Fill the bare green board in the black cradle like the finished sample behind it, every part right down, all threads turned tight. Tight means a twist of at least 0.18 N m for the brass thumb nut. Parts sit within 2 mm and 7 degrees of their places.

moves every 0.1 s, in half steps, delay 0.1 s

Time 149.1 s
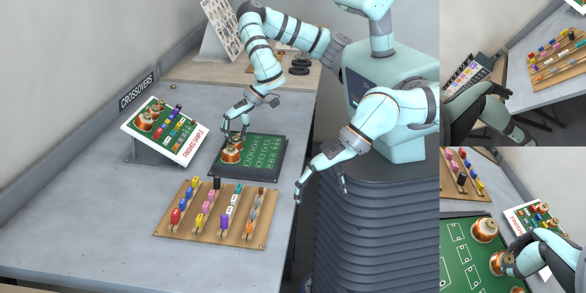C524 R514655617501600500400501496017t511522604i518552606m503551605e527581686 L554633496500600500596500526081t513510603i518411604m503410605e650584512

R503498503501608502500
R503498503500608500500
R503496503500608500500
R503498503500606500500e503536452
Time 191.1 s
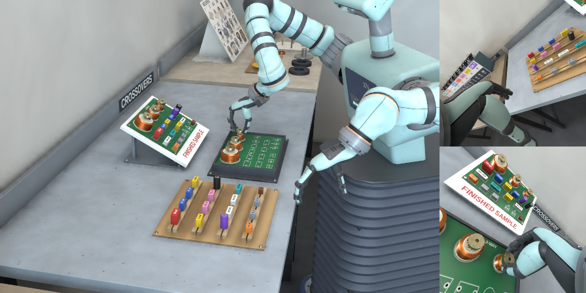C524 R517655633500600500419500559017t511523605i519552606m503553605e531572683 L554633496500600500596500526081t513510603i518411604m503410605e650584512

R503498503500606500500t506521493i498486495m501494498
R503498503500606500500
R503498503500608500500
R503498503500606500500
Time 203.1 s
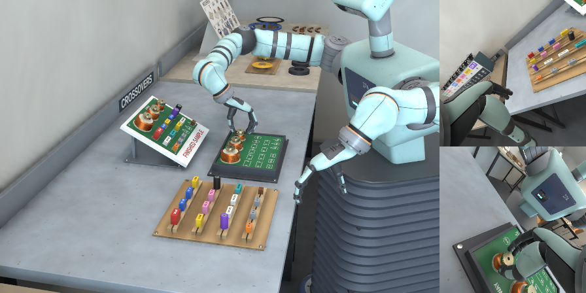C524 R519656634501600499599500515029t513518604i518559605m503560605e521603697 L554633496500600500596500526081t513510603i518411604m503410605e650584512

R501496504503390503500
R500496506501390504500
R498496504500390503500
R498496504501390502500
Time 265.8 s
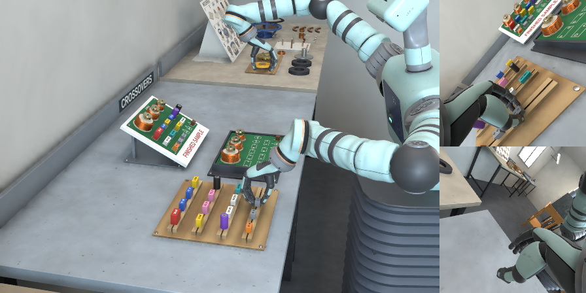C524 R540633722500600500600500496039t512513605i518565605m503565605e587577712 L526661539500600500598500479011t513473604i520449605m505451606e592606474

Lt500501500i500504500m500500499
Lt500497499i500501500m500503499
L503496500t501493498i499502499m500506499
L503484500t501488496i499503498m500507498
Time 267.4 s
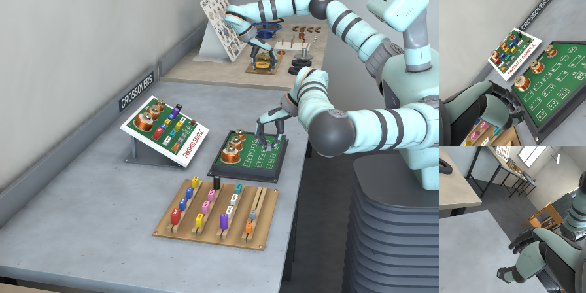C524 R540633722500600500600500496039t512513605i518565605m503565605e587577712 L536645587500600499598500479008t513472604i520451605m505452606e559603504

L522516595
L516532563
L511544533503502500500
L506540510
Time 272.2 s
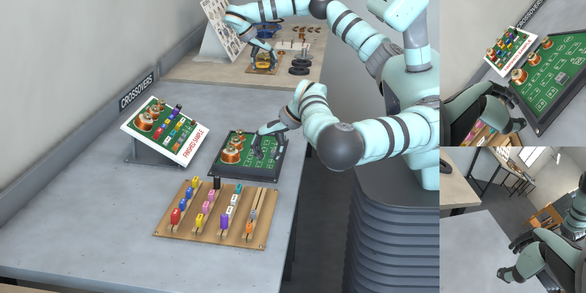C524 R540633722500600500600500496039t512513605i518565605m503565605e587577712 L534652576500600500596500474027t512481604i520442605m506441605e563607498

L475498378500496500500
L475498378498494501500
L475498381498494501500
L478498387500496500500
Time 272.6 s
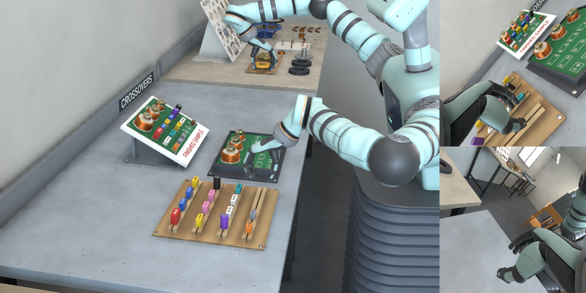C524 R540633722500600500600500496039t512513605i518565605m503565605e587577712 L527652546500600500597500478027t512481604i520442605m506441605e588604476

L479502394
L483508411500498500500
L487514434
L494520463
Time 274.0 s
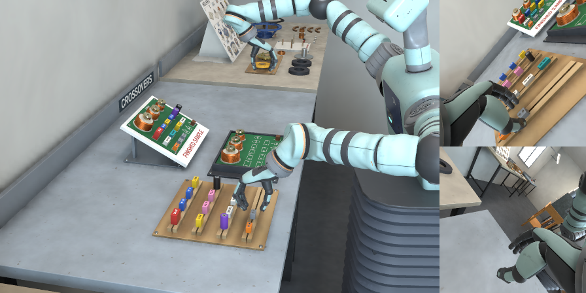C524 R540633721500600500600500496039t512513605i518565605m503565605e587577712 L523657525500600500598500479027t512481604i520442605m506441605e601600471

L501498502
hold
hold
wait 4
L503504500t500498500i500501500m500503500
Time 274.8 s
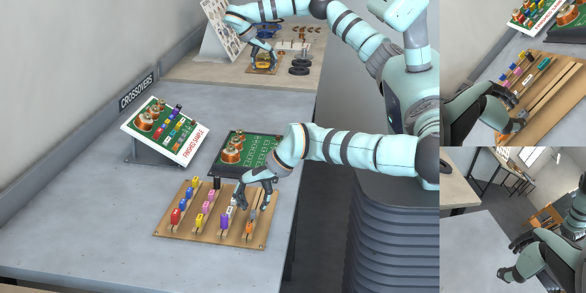C524 R540633721500600500600500496039t512513605i518565605m503565605e587577712 L523657525500600500598500479027t512481604i520442605m506441605e601600471

L504512499t500495500i500504500m500505500
L503514500500498500500m500505500
L503512500t500496500i500504500m500505500
Lt500496500i500504500m500505500
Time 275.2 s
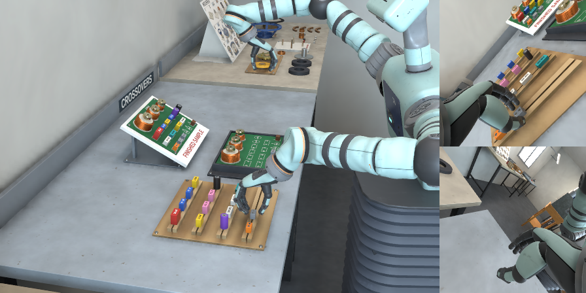C524 R540633721500600500600500496039t512513605i518565605m503565605e587577712 L523660525500600500598500480019t512477604i520445605m506445605e600601471

L503500500i500504500m500505500
Lt500496500i500504500m500506500
Lt500496500i500505500m500506500
Lt500496500i500505500m500501499
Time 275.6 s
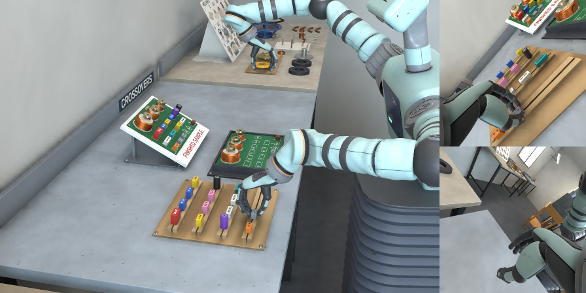C524 R540633721500600500600500496039t512513605i518565605m503565605e587577712 L523661525500600500598500480010t513473605i521450605m506451606e600602471

Lt500501500i499505500m500500499
Lt500496499i499501499m500504498
L502494499t501492498i499502499m499506498
L502482499t501487496i499503498m499508498
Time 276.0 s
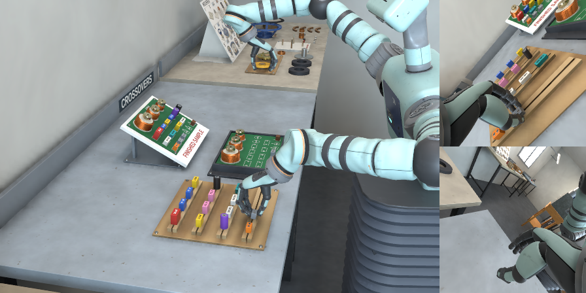C524 R540633722500600500600500496039t512513605i518565605m503565605e587577712 L523661525500600500598500480009t512473605i520451605m506452605e600602471

L503464500
L505442512i499505498
L508428527m500507497
L517440565
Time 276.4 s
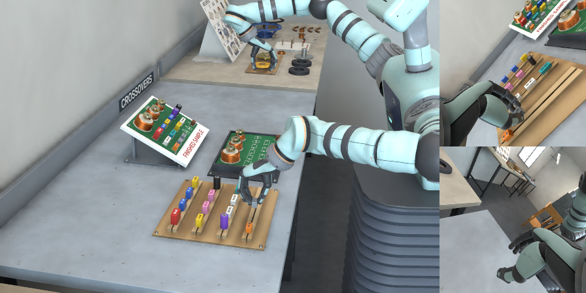C524 R540633721500600500600500496039t512513605i518565605m503565605e587577712 L523652527500600500598500480008t513472604i520451605m505452606e601599471

L523462602e433512524
L525482619
L527492622
L529498624500502500500
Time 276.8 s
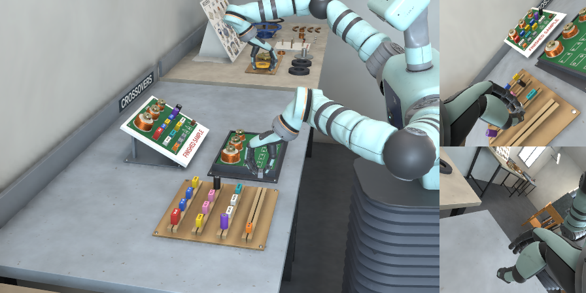C524 R540633722500600500600500496039t512513605i518565605m503565605e587577712 L529645552500600500598500480008t513472604i520451605m506452606e583602479

L529496624
L527496622
L529498621
L529506615
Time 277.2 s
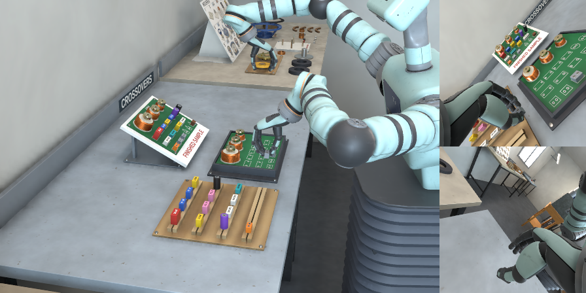C524 R539633722500600500600500496039t512513605i518565605m503565605e587577712 L534645576500600499598500479008t513472604i520451605m506452606e567603494

L524514604
L518530572
L512544540
L508542515
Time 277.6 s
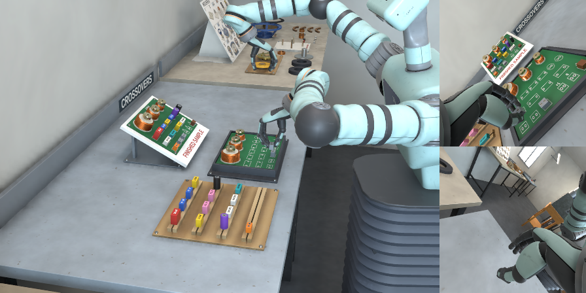C524 R540633722500600500600500496039t512513605i518565605m503565605e587577712 L538651596500600499598500479008t513472604i520451605m506452606e554603515

L504530502
L503514497
hold
hold
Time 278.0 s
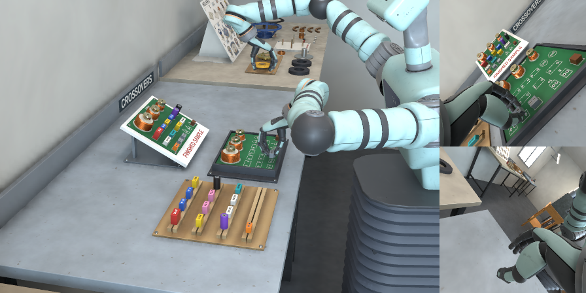C524 R540633722500600500600500496039t512513605i518565605m503565605e587577712 L538656597500600500598500479008t513472604i520451605m506452606e553608518

hold
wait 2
L502498496
hold
L502498496
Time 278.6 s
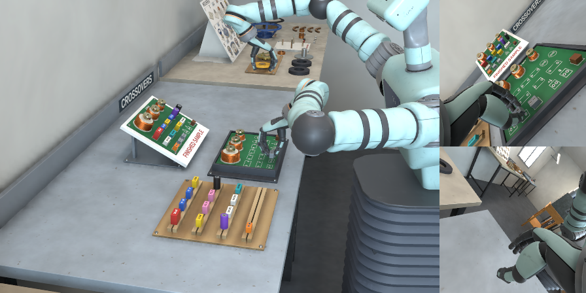C524 R540633722500600500600500496039t512513605i518565605m503565605e587577712 L538657597500600500598500479008t513472604i520451605m506452606e553608518

hold
hold
hold
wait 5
L502498499500508500500
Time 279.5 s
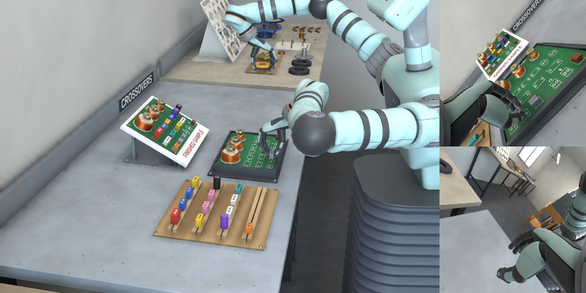C524 R540633722500600500600500496039t512513605i518565605m503565605e587577712 L538657597500600500598500479008t513472604i520451605m506452606e553609517

L503498500499516498500
L503498497
L503500497
L503504500
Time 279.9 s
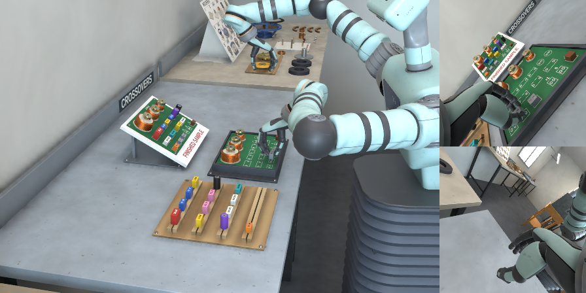C524 R540633722500600500600500496039t512513605i518565605m503565605e587577712 L538657596501600499596499472008t513472604i520451605m506452606e553610516

L503506500
L503508497t499490497m499508496
L503508497
hold
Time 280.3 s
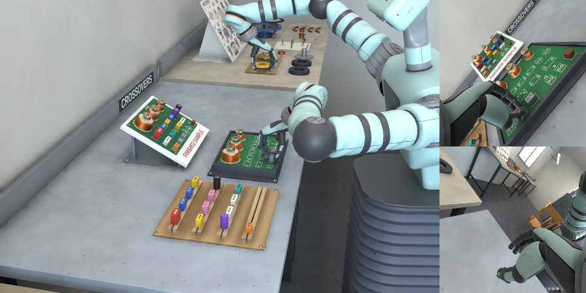C524 R540633722500600500600500496039t512513605i518565605m503565605e587577712 L539659597501600499596499472008t513472604i520451605m506452606e553611516

hold
L502498499
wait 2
Lt500494498i500502499m500504498
L502496499t501500500i500499500m500501500
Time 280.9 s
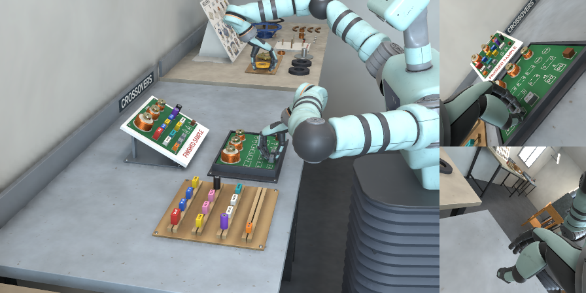C524 R540633722500600500600500496039t512513605i518565605m503565605e587577712 L539659597501600499596499472008t512472604i520451605m506452606e553612516

Lt500501500m500499500
Lt500502500i500498500m500498500
Lt499502500i500498500m500497500
L503494497t500503500i500497500m500497500
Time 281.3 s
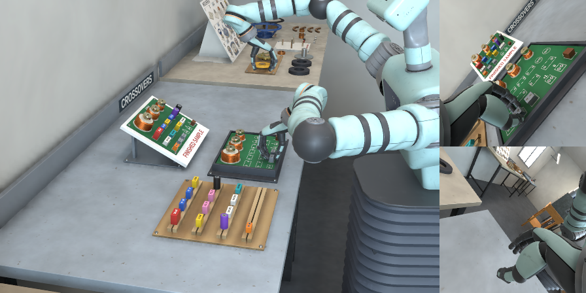C524 R540633722500600500600500496039t512513605i518565605m503565605e587577712 L538659597501600499596499472011t513474605i520450605m506451606e553612516

L503484497t500507500i500492500m500490499
L500470494t500506500
L497454479t500504500
L494446457
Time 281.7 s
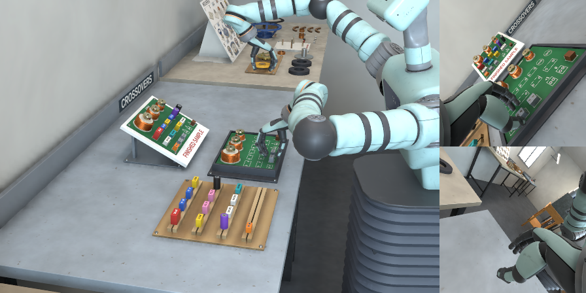C524 R540633722500600500600500496039t512513605i518565605m503565605e587577712 L538656596501600499596499472023t512479605i520444605m506443605e553609515

L487456424
L480476392500498500500
L477490379500496500500m499500500
L477496379
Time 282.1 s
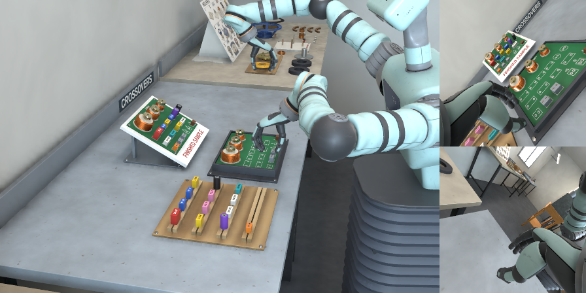C524 R540633722500600500600500496039t512513605i518565605m503565605e587577712 L534648578501600500596499473027t512481605i520441605m506440605e567605494

L477498379498496501500
L475498381
L477498382500496500500
L477498382500496500500
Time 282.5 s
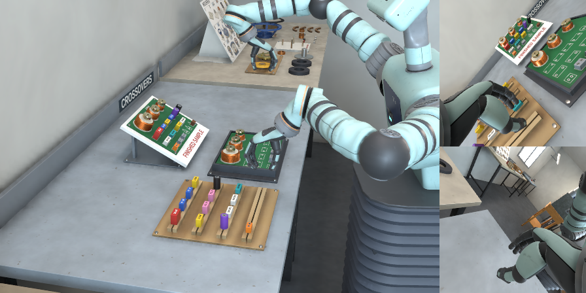C524 R540633722500600500600500496039t512513605i518565605m503565605e587577712 L529648555500600500597500475027t512481605i520441605m505440605e582603480

L477498379498496501500
L477498382498496501500
L477502389
L480508398500498500500
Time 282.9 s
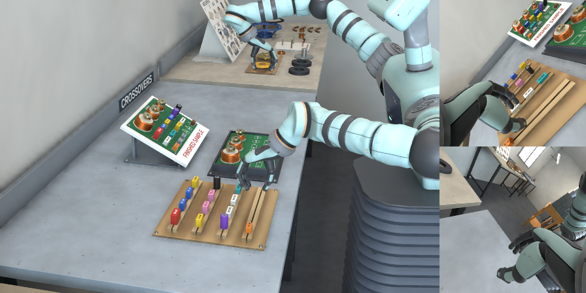C524 R540633721500600500600500496039t512513605i518565605m503565605e587577712 L523648525500600500598500478027t512481605i520441605m505440605e603596471

L485522425
L492534454
L499536477
L502528493
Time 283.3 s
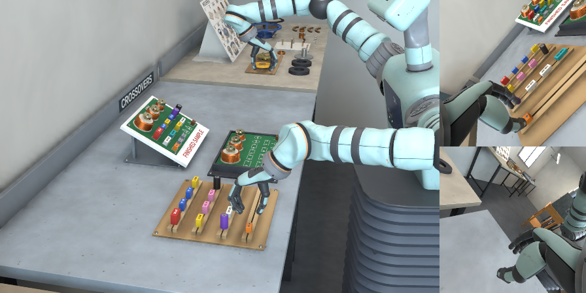C524 R540633721500600500600500496039t512513605i518565605m503565605e587577712 L520654511500600501598500479027t512481605i520441605m505440605e606596471

L501514502
L503502503
hold
hold
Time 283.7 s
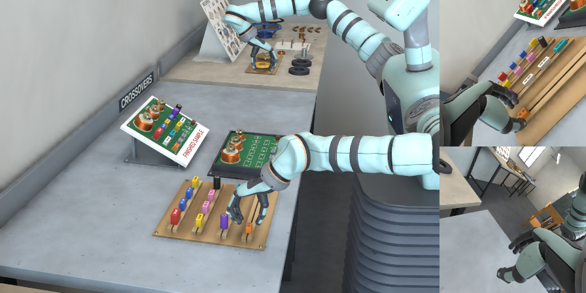C524 R540633721500600500600500496039t512513605i518565605m503565605e587577712 L520657511500600500598500479027t512481605i520441605m505440605e606597470

hold
hold
L501496502
L503496503
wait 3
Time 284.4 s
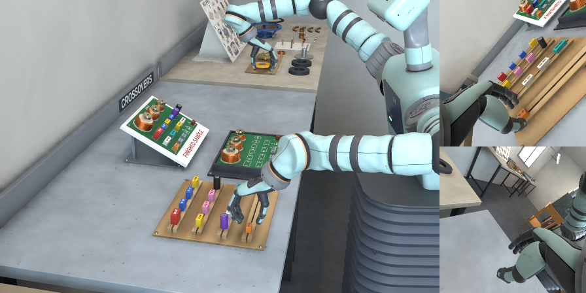C524 R540633721500600500600500496039t512513605i518565605m503565605e587577712 L520657511500600500598500479027t512481605i520441605m505440605e606597470

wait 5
L503506500t501494500i500504500m500505500
L503514500500498500500
L503514500
L501512502t500495500i500504500m500505500
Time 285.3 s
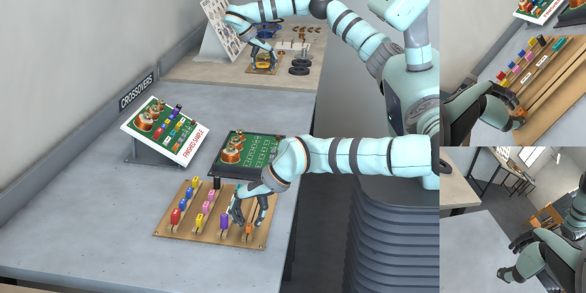C524 R540633721500600500600500496039t512513605i518565605m503565605e587577712 L520659511500600500598500480019t513476605i520444605m505444605e606598470

L501506502t500495500i500504500m500505500
L502500499i500504500m500505500
Lt500495500i500504500m500505500
Li500504500m500505500
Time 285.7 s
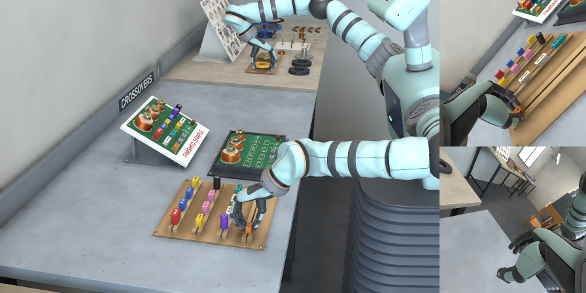C524 R540633721500600500600500496039t512513605i518565605m503565605e587577712 L520661511500600500598500480011t513472605i520448605m505449605e605599470

Lt500498499i499500500m500501499
Lt500494498i499501500m500502499
Lt501490497i499503499m500503498
L503496500t501488496i499505498m500505498
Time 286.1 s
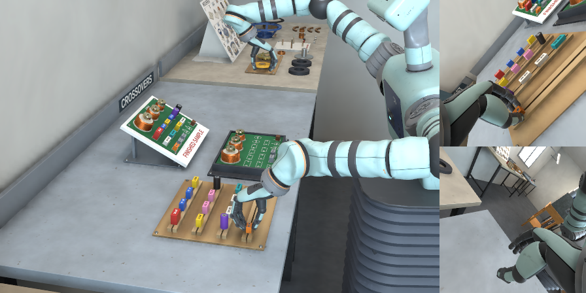C524 R540633721500600500600500496039t512513605i518565605m503565605e587577712 L520661511500600500598500480009t513471605i520449606m505450606e605599470

L503482500
L504466505i499506498m500506497
L506450522
L511442546
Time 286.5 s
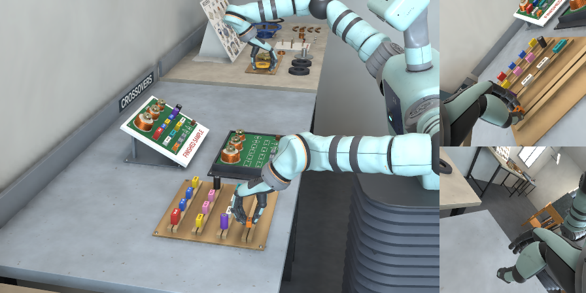C524 R540633721500600500600500496039t512513605i518565605m503565605e587577712 L520656512500600500598500480008t513470604i520449605m505450605e606597470

L519456579
L526476608
L526490621
L527496622
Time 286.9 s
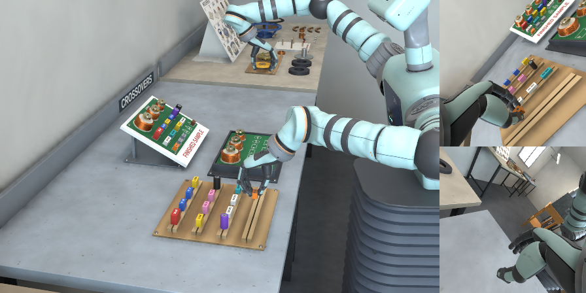C524 R540633721500600500600500496039t512513605i518565605m503565605e587577712 L524649531500600500598500480008t513470604i520450605m506450605e600598472

L527496622e408526541
L527496622e401522555
L529496624
L529498621501502502500
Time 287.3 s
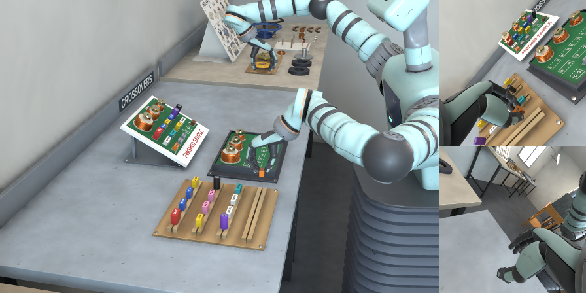C524 R540633721500600500600500496039t512513605i518565605m503565605e587577712 L530649558500600500598500480008t513470604i520450605m506450605e581604481

L529502615
L526504605
L520514584
L515526559
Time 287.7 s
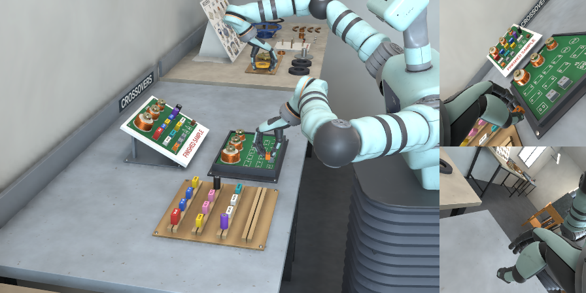C524 R540633722500600500600500496039t512513605i518565605m503565605e587577712 L535650582500600500598500479008t513470604i520450605m506450605e562606500

L509530529
L505526506
L503514497
hold
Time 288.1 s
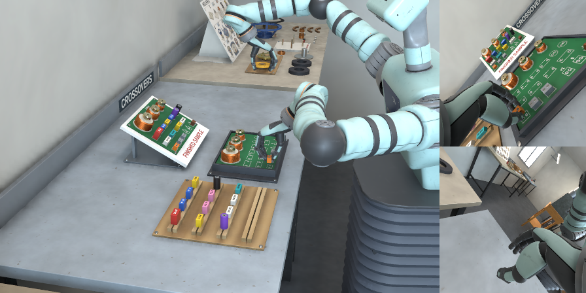C524 R540633722500600500600500496039t512513605i518565605m503565605e587577712 L537657588500600500598500479008t513470604i520450605m506450605e556610508

hold
hold
hold
hold
L502496496
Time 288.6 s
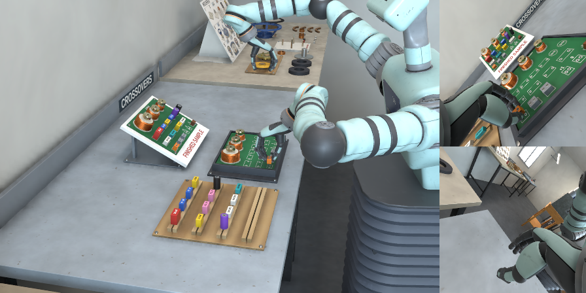C524 R540633722500600500600500496039t512513605i518565605m503565605e587577712 L537657588500600500598500479008t513470604i520450605m506450605e557611508

hold
L503498497
Lt499489497
hold
hold
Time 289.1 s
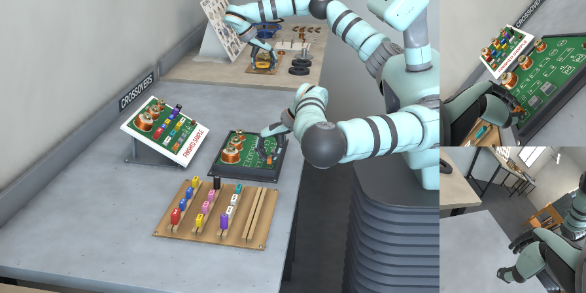C524 R540633722500600500600500496039t512513605i518565605m503565605e587577712 L537657588500600500598500479008t513470605i520450605m506450605e557611508

hold
hold
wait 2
L504498499
L504500499
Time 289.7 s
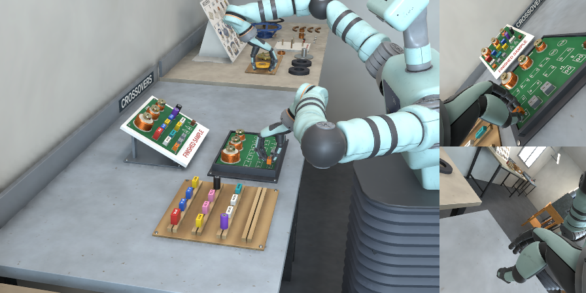C524 R540633722500600500600500496039t512513605i518565605m503565605e587577712 L537657588500600500598500479008t512470605i519450605m506450605e557611508

L504504499t501489496i500504499m499506498
L503508497
L502510499
L502508499
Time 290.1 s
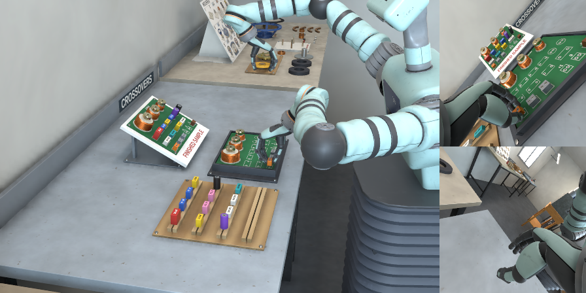C524 R540633722500600500600500496039t512513605i518565605m503565605e587577712 L537659588500600500598500479008t512470605i520450605m505450606e557612508

L503504497
hold
hold
hold
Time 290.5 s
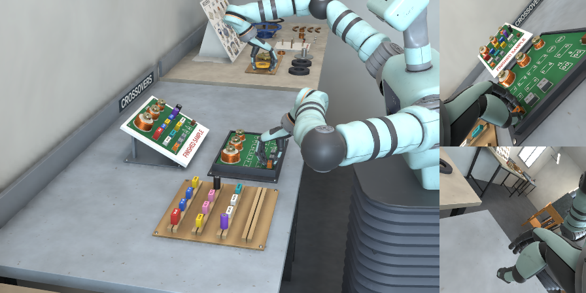C524 R540633722500600500600500496039t512513605i518565605m503565605e587577712 L537660588500600500598500479008t513470604i520450605m505450606e557613508

hold
L502498499t501495499i500503499m500503499
L502496499t500499500i500500501m500501500
Lt500501500i500499500m500499500
Lt500501500i500498500m500498500
Lt500502499i500498499m500497499
L503496500t500503500i500497500m500497500
